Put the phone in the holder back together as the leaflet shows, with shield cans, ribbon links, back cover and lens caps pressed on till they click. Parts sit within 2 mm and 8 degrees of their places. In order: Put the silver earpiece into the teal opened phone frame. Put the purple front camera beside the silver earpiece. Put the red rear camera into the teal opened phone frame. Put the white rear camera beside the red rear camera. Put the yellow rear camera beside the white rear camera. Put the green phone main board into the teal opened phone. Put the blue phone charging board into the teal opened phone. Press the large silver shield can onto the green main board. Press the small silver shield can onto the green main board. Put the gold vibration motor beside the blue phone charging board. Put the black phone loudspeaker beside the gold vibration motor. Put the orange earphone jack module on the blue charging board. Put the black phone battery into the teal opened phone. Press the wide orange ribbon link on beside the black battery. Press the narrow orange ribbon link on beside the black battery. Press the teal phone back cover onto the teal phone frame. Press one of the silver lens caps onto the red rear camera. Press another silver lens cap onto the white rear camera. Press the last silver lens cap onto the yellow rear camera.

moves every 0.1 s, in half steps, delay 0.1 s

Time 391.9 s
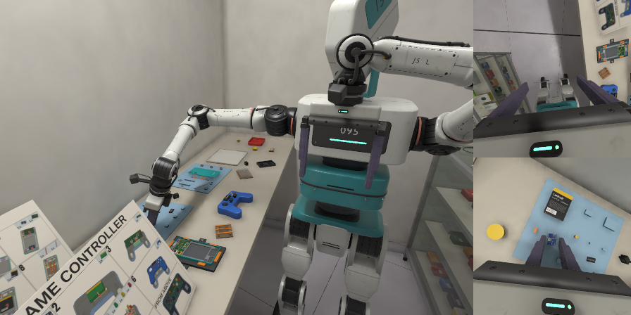C522 R419648441467594511506490599034e463560501 L553567377500600500409500542128e626513362

hold
R500500500499500502485
hold
hold
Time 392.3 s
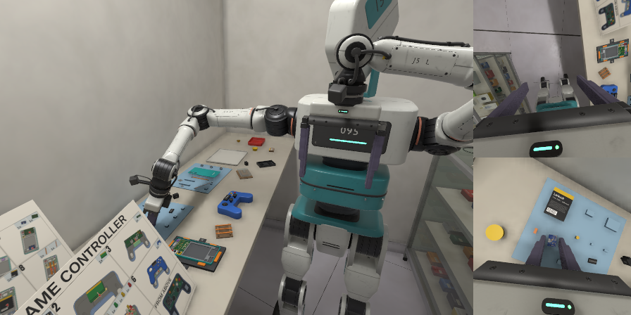C522 R419648441466594511506491599034e463560501 L553567377500600500409500542128e626513362

hold
hold
hold
R500488500
R503470499
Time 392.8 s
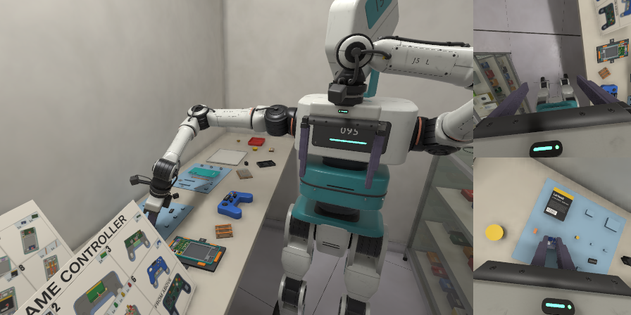C522 R419648441466593511506491599021e463560501 L553567377500600500409500542128e626513362

R509448496499494497500
R522434487500486496500
R549446469500470491500
R575468453498452486500
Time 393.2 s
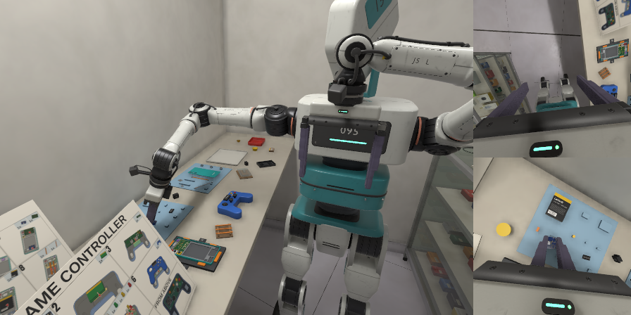C522 R421638439467594509501491600021e464557504 L553567377500600500409500542128e626513362

R590486445499444484500
R598498444500442482500
R600502443503440481500
R599502445504438482500
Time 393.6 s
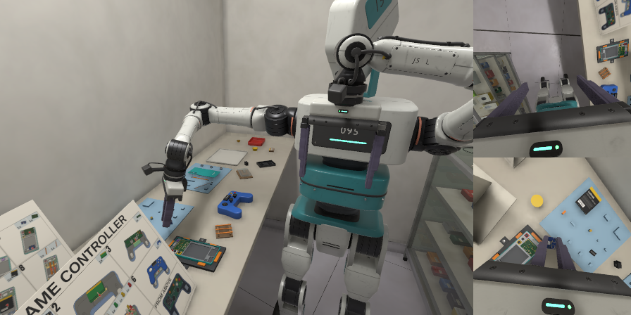C522 R441633428477597497460494592021e464557504 L553567377500600500409500542128e626513362

R598502446506440483500
R597502446508442484500
R595506449509442487500e483520431
R588512454511446487500
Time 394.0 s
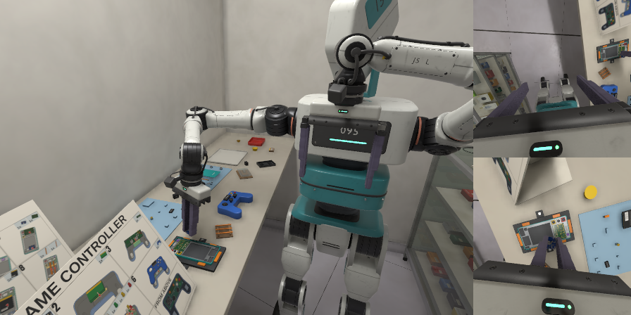C522 R463634416492600494423497563021e461561494 L553567377500600500409500542128e626513362

R564524465509460491500
R542538479505474494500
R521534490502486496500
R508524497
